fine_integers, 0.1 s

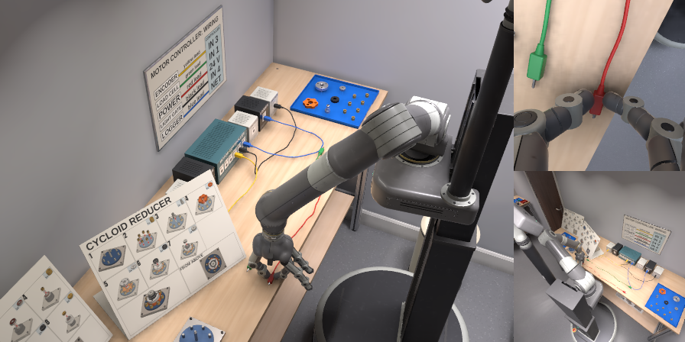R 393 338 23, 1 0 -100, -99 -15 -1, 8, tips 0 -18 175, 30 107 171, 0 14 177, -30 108 169. Camera 126 1300 1346, 23 -70 -68, -96 -30 -1
39345,33765,2308,-23775,20459,-72,832,0,-1797,17523,3034,10685,17103,0,1365,17695,-3034,10834,16885

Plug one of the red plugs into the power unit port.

39301,33566,2890,-23744,20612,-2,0,0,-114,16801,3034,10785,17003,0,-1006,16475,-3034,10034,17385
